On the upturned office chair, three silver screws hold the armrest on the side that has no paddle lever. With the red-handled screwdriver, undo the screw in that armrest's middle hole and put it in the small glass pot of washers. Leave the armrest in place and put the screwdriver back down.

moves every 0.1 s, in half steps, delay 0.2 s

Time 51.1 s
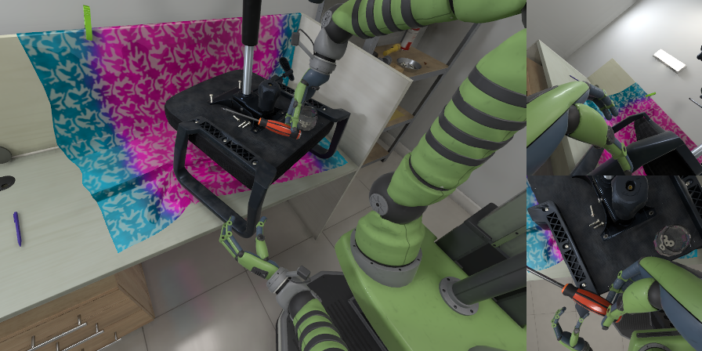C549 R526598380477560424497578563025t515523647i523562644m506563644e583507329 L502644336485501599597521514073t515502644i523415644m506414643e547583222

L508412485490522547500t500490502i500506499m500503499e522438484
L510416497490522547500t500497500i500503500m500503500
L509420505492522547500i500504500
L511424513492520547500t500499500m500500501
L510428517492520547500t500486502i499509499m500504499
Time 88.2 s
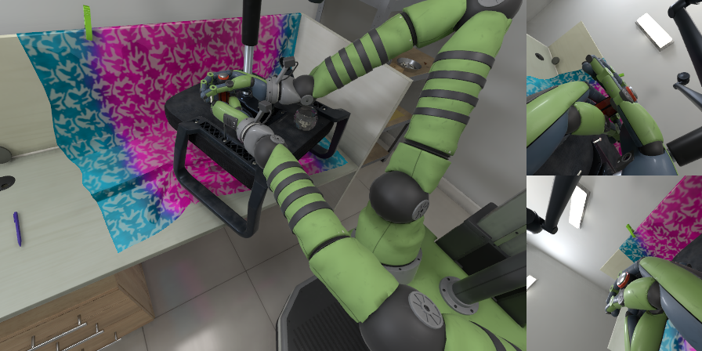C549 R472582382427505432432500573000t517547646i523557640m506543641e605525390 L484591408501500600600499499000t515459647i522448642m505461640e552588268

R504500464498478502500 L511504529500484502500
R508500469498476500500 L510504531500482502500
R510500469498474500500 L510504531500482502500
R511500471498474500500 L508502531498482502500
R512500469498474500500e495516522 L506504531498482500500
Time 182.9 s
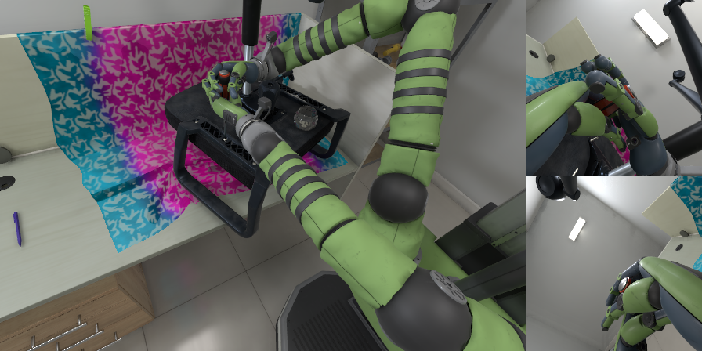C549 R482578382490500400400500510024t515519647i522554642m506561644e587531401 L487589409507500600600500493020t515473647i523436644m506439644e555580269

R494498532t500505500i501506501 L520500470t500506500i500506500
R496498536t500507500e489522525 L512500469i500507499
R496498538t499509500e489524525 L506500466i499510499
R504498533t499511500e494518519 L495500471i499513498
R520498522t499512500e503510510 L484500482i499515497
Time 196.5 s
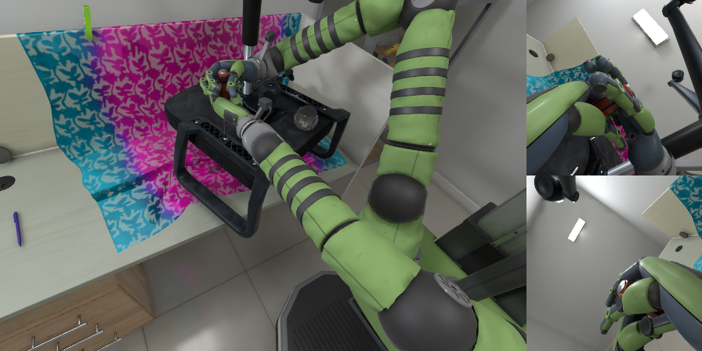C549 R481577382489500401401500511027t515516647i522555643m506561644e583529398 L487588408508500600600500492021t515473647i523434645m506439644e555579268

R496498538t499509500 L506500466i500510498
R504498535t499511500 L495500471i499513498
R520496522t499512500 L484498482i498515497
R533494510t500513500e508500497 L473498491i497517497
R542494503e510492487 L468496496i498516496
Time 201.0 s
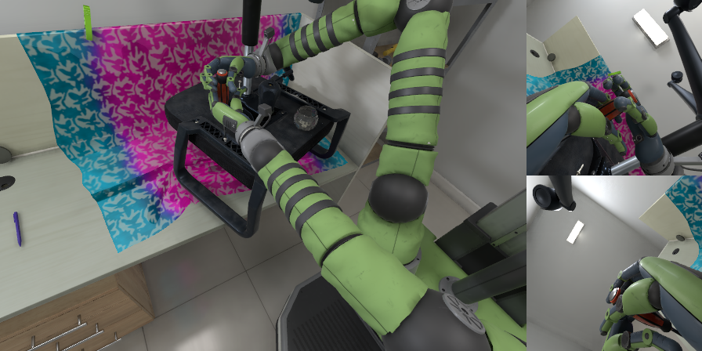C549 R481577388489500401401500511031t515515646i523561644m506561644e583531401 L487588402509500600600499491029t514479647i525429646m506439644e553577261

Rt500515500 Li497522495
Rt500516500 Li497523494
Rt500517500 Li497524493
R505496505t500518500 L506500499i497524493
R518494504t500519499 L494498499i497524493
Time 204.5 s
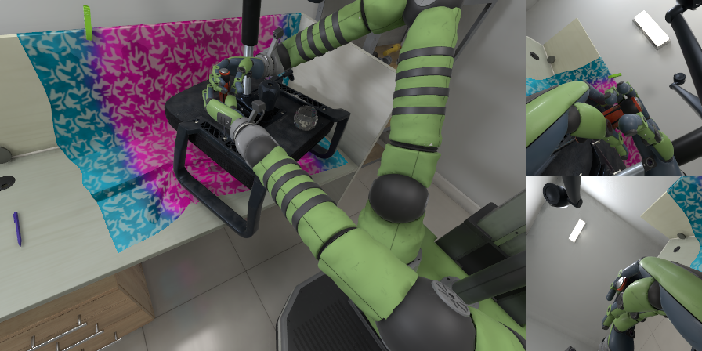C549 R487576385490500401401500510026t515523647i524566644m506561644e584527395 L483588406507500600600500493029t515484646i523442643m506439644e554580268

R476500483i498489498e489508509 L529496513t500489500
R468500494e488514517 L538496504t500491500
R471498505i499496500 L537496492
R482498516i500503501 L527498479t500501500
R491498525i501506502 L523500473t500505500
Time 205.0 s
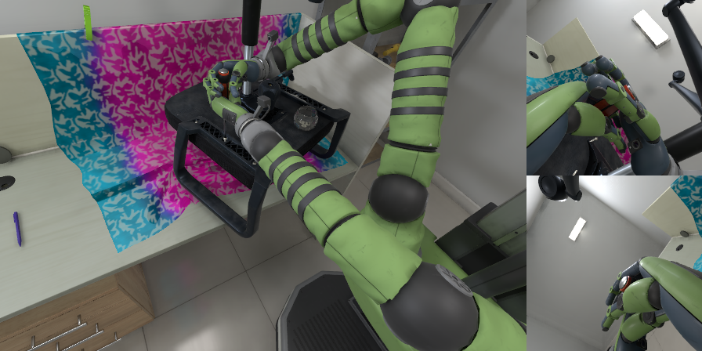C549 R483577382491500400400500509023t515520647i522554642m506561644e581527396 L486588409506500600600500494019t515473647i523437644m506439644e556578270

R494498532t500505500i501506501 L520500470t500506500i499506499
R496498536t500507500 L512500469i499508499
R496498538t500509500 L506500466i499511499
R504498533t500511500 L495500471t500501500i499513498
R520496520t500511500 L484498482i498516497
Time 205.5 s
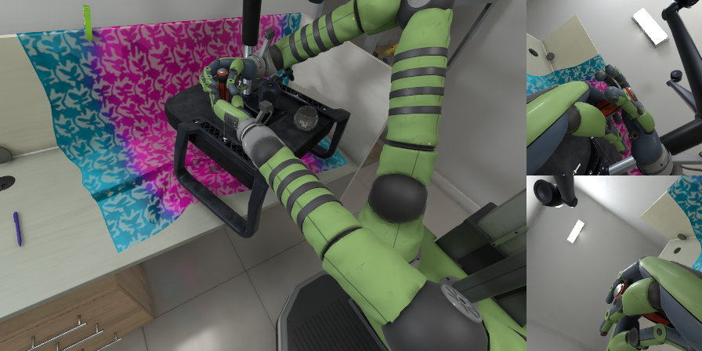C549 R481577386489500401401500511031t515515646i523561644m506561644e582530399 L488588404509500600600499491028t515478647i524431645m506439644e553577263

R533494510t500512500e506498499 L475498491i498519496
R542494503t500511500e507490489 L468498498i498517496
R537494492 L473498507
R528496481t500504500 L484498516
R518498470t500496500i499495499 L493498521i500496501
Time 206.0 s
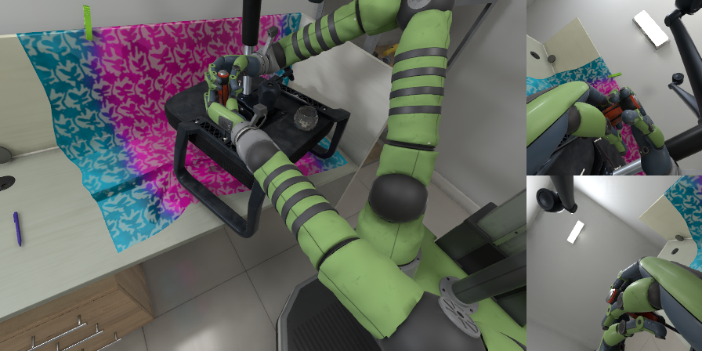C549 R485577389489500401401500511021t515526647i524563644m506561644e584529398 L484588402509500600600500491022t515481647i522447642m506439644e552579263

R510502463t500494500i499492499 L499500526t500494500i501491502
R504502462t500494500i498491499 L500500530t500492500i501491502
R503502460i498491498 L502500532t501491500
R494502467i498490498 L507498529t501490500
R485502472i498489498 L518496522t501490500
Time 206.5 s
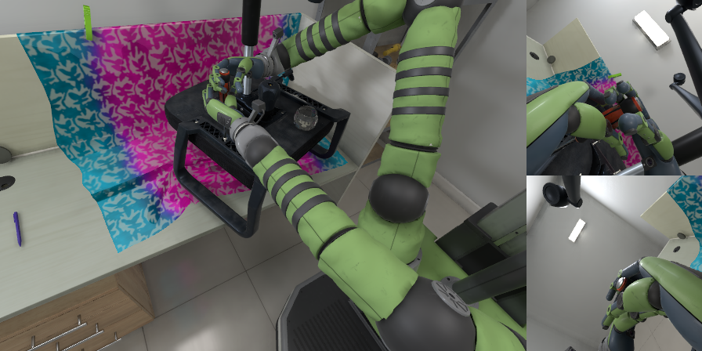C549 R487576385490500401401500510026t515523647i524566645m506561644e583527395 L483588406507500600600500493029t515484646i523441643m506439644e554580268

R476500481i498489498e487506505 L529496513t500489500
R469500492i498491498e486512513 L538494504
R471498503e488516519 L537496492
R482496516i501503501e495518524 L527498479t500501500
R491498527i501506502e499520528 L523498473t499505500
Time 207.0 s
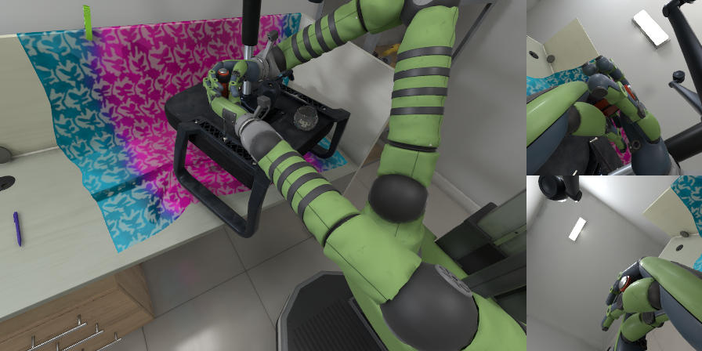C549 R483577382491500400400500509022t515521647i522555642m506561644e582527395 L486588410506500600600500494020t515474647i523439643m506439644e556578271

R496498532 L520498470i500506500
R496498534t500507500i501503501 L512498469t500504500i500507499
R496498538t499509500 L506500466i499510499e501472476
R496498534t499511500i500501500 L505500470i499513498
R497498524t499511500 Li498516498
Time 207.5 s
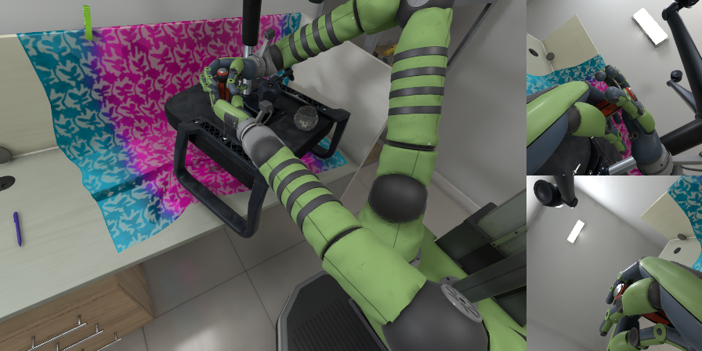C549 R481577385489500401401500511032t515514646i523560644m506561644e581528397 L488588405509500600600499491028t515478647i524431645m506439644e554577264

Rt500512500 Li498519496
Rt500513500 Li497521495
Rt500515500 Li497523495
Rt500516500 Li497524494
Rt500517500 Li497524493
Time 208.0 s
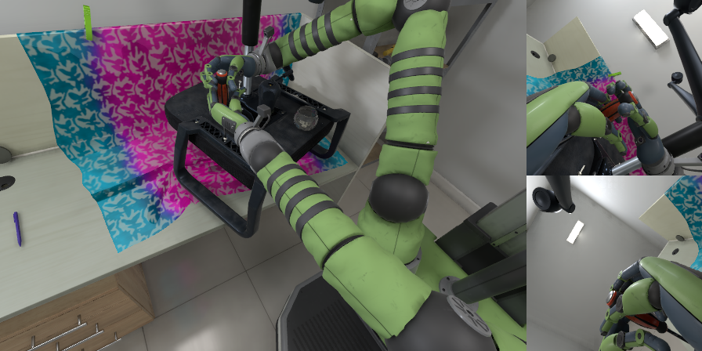C549 R481577389489500401401500511031t515515646i523561644m506561644e582530400 L487588401509500600600499491029t515479647i525429646m506439644e553576261

R505494507t500518500 L506500497i496525493
R518494504t500519499 L492498499i496525492
R530494503t500520499 L480498500i496525492
R538494500t501518499 L473500503
R535494494 L479500508i498514495
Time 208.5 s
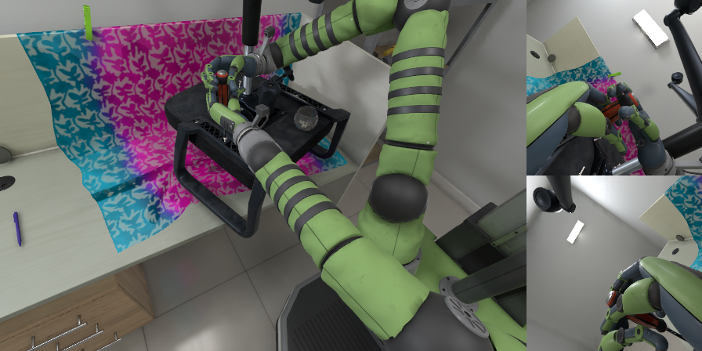C549 R482577389489500401401500511028t514518647i523561644m506561644e582530400 L486588401509500600600499491025t515479647i523438644m506439644e553577261

R528494483t501507499i500497499e502488482 L486502514i500507498
R518496470t501501500i499493498e496486479 L493502521t500496500i500501500
R510500463t500496501i499491498e493484477 L499502528t500493500i501497501
R506502462t500489501i499490498e490486479 L502500532t499492500i501494502
R503502460t500489501i498490498 L502500532t499491500i501491503
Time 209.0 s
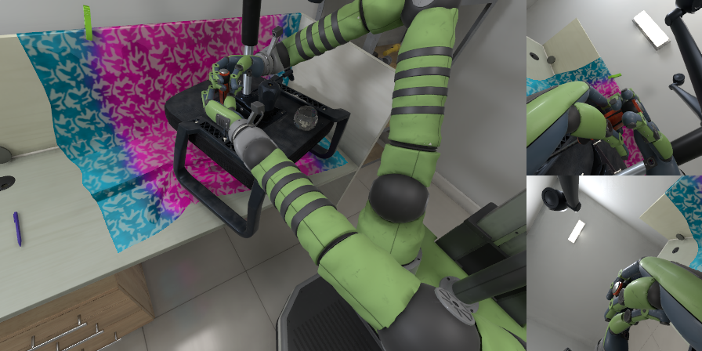C549 R487576387490500401401500510015t515534646i524567645m506561644e583527395 L483588404508500600600500492023t516485646i521454639m506439644e554579267

R494502467t500491500i498489498 L509496527t499490500i501489503
R485500472i498489498 L518496520t500489500i501491502
R476500483i498488498 L529496513t500489500
R468500494 L538496504t500492500i500498501
R471498505 L537498492
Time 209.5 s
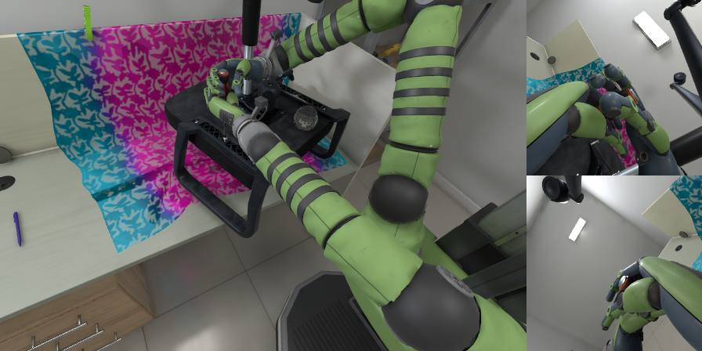C549 R485576382491500400400500509025t515522647i524561643m506561644e582526393 L484588409505500600600500495025t514480647i523441643m506439644e556578272

R482498516i500503501 L529498479t500501500
R491498527i501507502 L523500473t500505500
R494498532t500505500 L520500470t500506500i500506499
R496498536t499507500i501504501 L512500469i500508499
R496498538t499509500 L506500468i499511499
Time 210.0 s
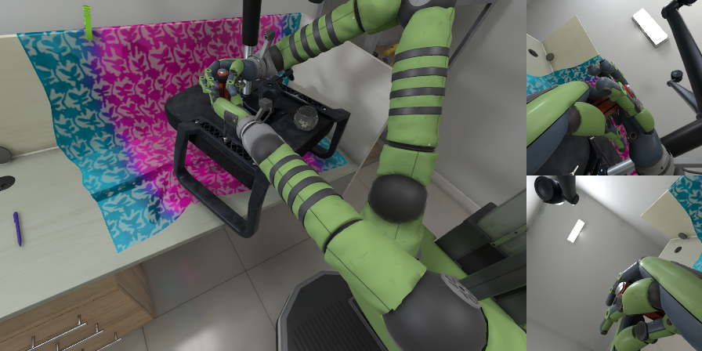C549 R481577383489500401401500511029t515515646i522557643m506561644e581527396 L488588407508500600600499492023t515475647i523433645m506439644e555577267

R504498533t499511500e501522528 L495500471i499514498
R520496520t499512500e503510512 L484498482i498517497
R533494510t500512500e506498497 L475498491i498519496
R542494503t500511500e509492489 L468498496i497517496
R537494492t500508500e506488485 L473498507i498511497
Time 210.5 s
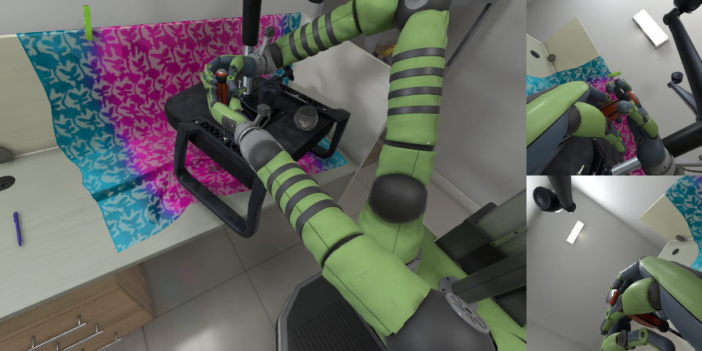C549 R482577389489500401401500511027t514519647i523561644m506561644e582529399 L486588402509500600600500491026t514479647i524436645m506439644e553577262

R528496481e502486482 L484498516i499504498
R518498470t500496500i499495499e498486482 L493498523i500498500
R512502463t500493500i498492498e494486481 L499498528t501494500i501492502
R506502462i498491498 L500498530t501493500i501491502
R503502460i498490498 L502498532t501491500i501493502
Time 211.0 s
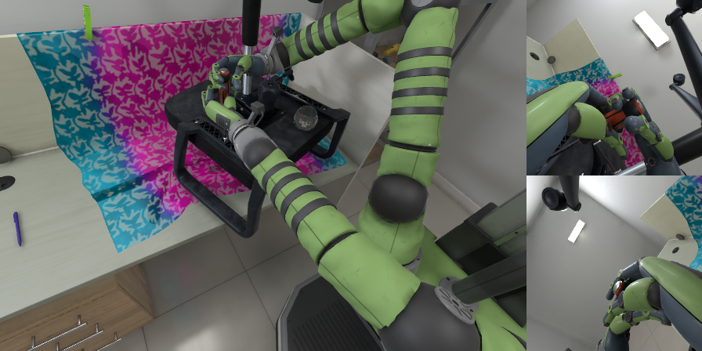C549 R487576387490500401401500510024t514526647i524567645m506561644e583526395 L483588404508500600600500492026t514484646i522448641m506439644e554579267

R494502465i498490498 L507498527t501490500
R485502472i498489498 L520496522t500490500
R476502481i498489498 L528496515t500489500
R469500492i498491498 L538496504t500491500
R471498505 L537496492
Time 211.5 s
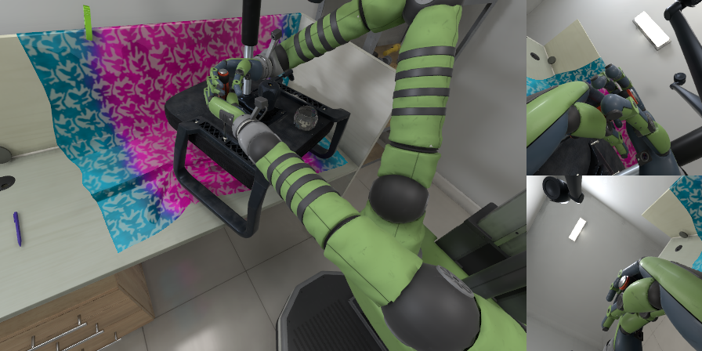C549 R485576382491500400400500509026t514522647i524562644m506561644e581525393 L484588408505500600600500495026t515481647i523439644m506439644e556578272

R482496518i500503501 L529498479t500501500
R491496527t501502500i501506502 L523498473t500505500i500504499
R494498532t501505500i501506502 L518498470t499506500i500507499
R496498534t500507500 L512500467i499508499
R496498538t500509500e498528536 L506500466t500502500i499510499
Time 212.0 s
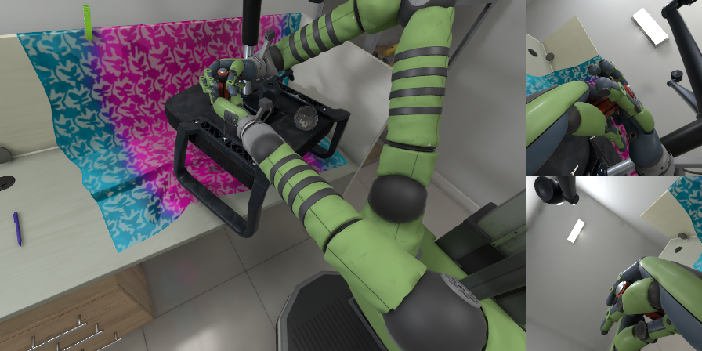C549 R481577384489500401401500511030t515515646i522559643m506561644e581528396 L488588406509500600600499491024t515476647i524433644m506439644e555576266

R504496533t500510500e499522526 L497500471i499513498
R520496520t500511500e503510512 L484498484i498516497
R533494510t500512500e508500499 L475498493i498518496
R540494503t500511500e509492491 L466498496i498517496
R537494492e506488487 L471500505
